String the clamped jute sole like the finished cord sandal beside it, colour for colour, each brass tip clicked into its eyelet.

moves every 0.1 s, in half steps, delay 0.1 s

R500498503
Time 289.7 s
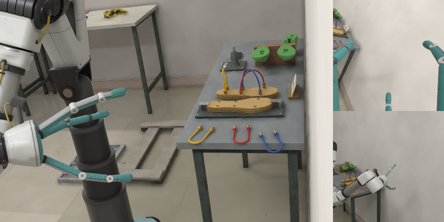C525 R458591436591514538539494408175t500404700i583548700m417548700e363620487

R504498505t500506500i495497500m505497500
R507498507t500512500i490494500m510494500
R510498507t500512500i490494500m510494500
Rt500511500i491495500m509495500
R504498505t500511500i490495500m510495500
Rt500511500i491495500m509495500
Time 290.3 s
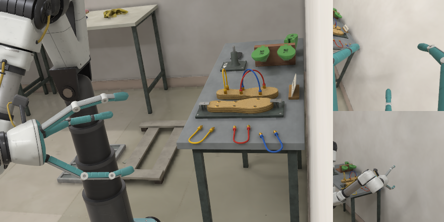C525 R460591437591514538539494408151t500418700i571541700m429541700e364620488

Rt500511500i491495500m509495500
R500498503t500511500i491494500m509494500
Rt500511500i491494500m509494500
Rt500511500i490494500m510494500
R500496503t500511500i490495500m510495500
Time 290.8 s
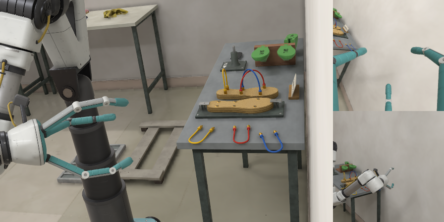C525 R460591437591514538539494408115t500437700i556532700m444532700e364620488

R501496506t500511500i490495500m510495500
Rt500512500i490494500m510494500
Rt500512500i490494500m510494500
Rt500512500i490494500m510494500
Rt500512500i489494500m511494500
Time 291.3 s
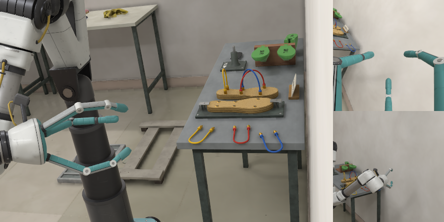C525 R460590437591514538539494408078t500456700i540523700m460523700e364620488

Rt500512500i489494500m511494500
Rt500513500i489494500m511494500
Rt500513500i489494500m511494500
Rt500506500i489494500m511494500
Rt500505500i495497500m505497500 B499501501
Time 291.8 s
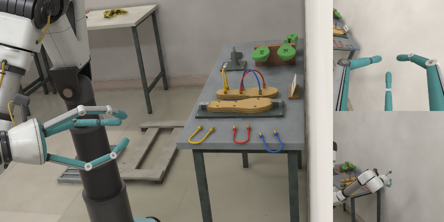C525 R460590437591514538539494408038t500477700i523514700m477514700e364620488

Rt500503499i498498499m502498499 B497508506
Rt500501500i499499500m501499500 B493518514
Rt500500499i498499500m502499500 B488530522
Rt500499500 B483541529
B479549536
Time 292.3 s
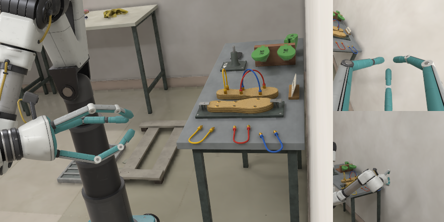C525 R464591445590514542543495410025t500481699i517510700m483510700e366620494

B476554541
B474557544
Rt500501500 B473559545
B473558545
R499500494 B475555542
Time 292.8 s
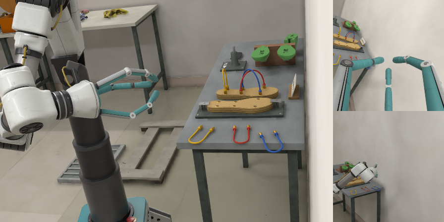C525 R475590489583515555556494417024t500481699i516509700m484509700e371620520

B478549538
B481542533
B485533526
B490523518
B495512509
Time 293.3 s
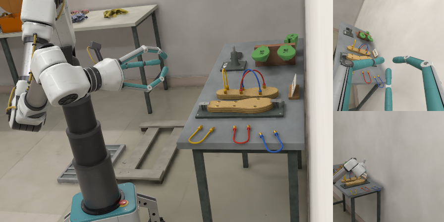C525 R479590527574514566567494426023t500482699i516509700m484509700e373620544

hold
hold
hold
hold
hold
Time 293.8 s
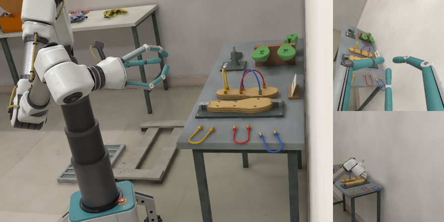C525 R480591528574514566567494426023t500482699i516509700m484509700e373620544

R498494510 B500500500
R500496507
R507498505498500499500
R517498504497500498500
R530496509493500495500e512494486
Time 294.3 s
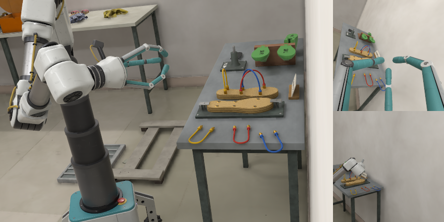C525 R480591529574514566567494426023t500482699i516509700m484509700e372620545

R544496514489500495500e515490482
R559496517484500491500e519488477
R571496521481500489500e524488476
R581496528478500487500e528486474
R591496535473500483500e532484471
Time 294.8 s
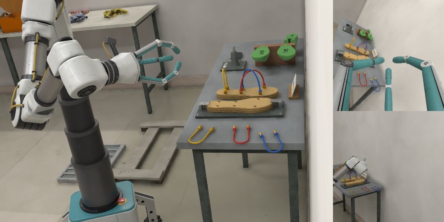C525 R490590531574516565567485428023t500482699i516509700m484509700e376618541

R600498541467500481500e535482468
R607498549463500479500e539478466
R610498556458500476500e540476464
R612498564455498471500e543472464
R612498574450496467500e544470462
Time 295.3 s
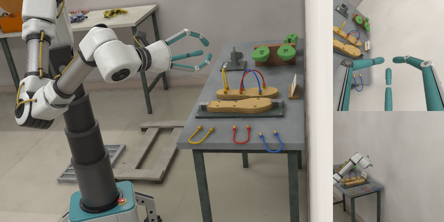C525 R511591539576521562564459435023t500482699i516509700m484509700e383614535

R609500582445494464500e546466462
R604502588442494461500e549462461
R599502592437492458500e551458462
R592502595432490454500e553454459
R584502593426486453500e556448459
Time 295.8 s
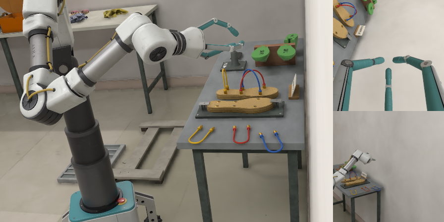C525 R535592555579525556551423462023t500482699i516509700m484509700e393607526

R575500592421484449500e558444460
R564498589418482447500e556438462
R553498588415478443500e552430461
R539496586413474439500e550424460
R527494580411470435500e548418460
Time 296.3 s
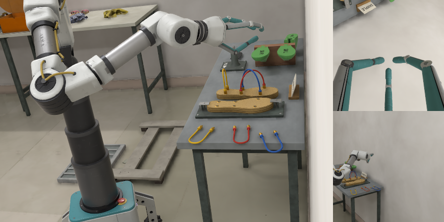C525 R552593573582527551519404519023t500482699i516509700m484509700e405595518

R517490573409466431500e544412462
R511478564407462424500e541404463
R506462553402460416500e540398464
R501442540401458408500
R491426530400456403500
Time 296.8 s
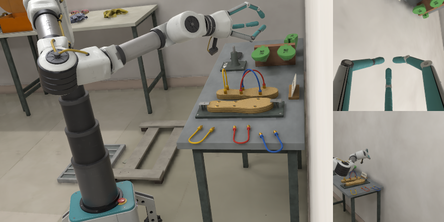C525 R557589588581520555464442573023t500482699i516509700m484509700e415578511

R479418522403454402500
R465424519408452405500
R452438513412452413500
R442460506416452421500
R435482496420452429500
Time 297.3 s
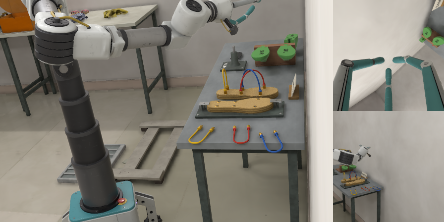C525 R553574594570511570431535563023t500482699i516509700m484509700e419557506

R430502485423452439500
R428520471428454447500
R428534459431456456500
R428544449435460464500
R430548443440462470500
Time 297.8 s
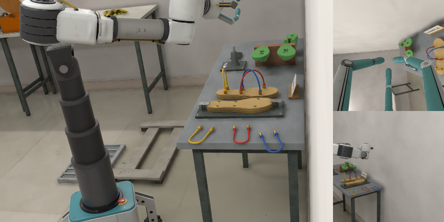C525 R538575590552527581447585506023t500482699i516509700m484509700e414545503

R433550438447466478500
R439548437454470482500e473476493
R445546439459474488500e473498493
R450540443465476490500e476508493
R456536447470480494500
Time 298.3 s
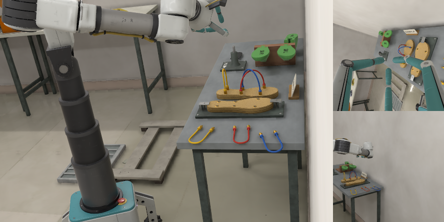C525 R524587577540549577466586462023t500482699i516509700m484509700e408536502

R464528457476484495500
R472520470482490497500
R481512482488494499500
hold
R496500499497498500500
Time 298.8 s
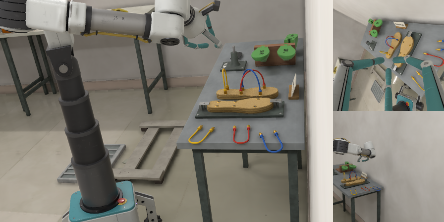C525 R516595568534561572474580445023t500482699i516509700m484509700e404536501

hold
hold
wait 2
R496496502
R495496504
hold
